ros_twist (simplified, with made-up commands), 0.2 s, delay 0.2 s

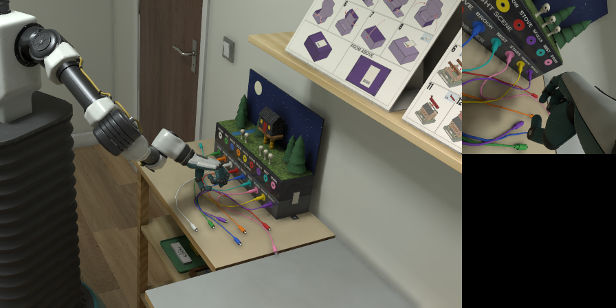R 263 -604 91, -7 -44 -90, 64 -71 30, 12, tips 17 28 107, 18 66 108, 7 43 74, -10 40 66, -21 39 59. Base. Camera -1115 -1359 1067, 78 41 -47, 50 -86 8

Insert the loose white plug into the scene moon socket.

twist: {linear: {x: 0.002, y: -0.001, z: -0.002}, angular: {x: 0.00, y: 0.00, z: 0.00}}
gripper: {position: 0.012}
thumb: {thumb_x: 0.000, thumb_y: 0.000, thumb_z: 0.000}
index: {index_x: 0.000, index_y: 0.000, index_z: 0.000}
middle: {middle_x: 0.000, middle_y: 0.000, middle_z: 0.000}
ring: {ring_x: 0.000, ring_y: 0.000, ring_z: 0.000}
little: {little_x: 0.000, little_y: 0.000, little_z: 0.000}
cmd_vel: {linear: {x: 0.066, y: 0.048}, angular: {z: -0.51}}
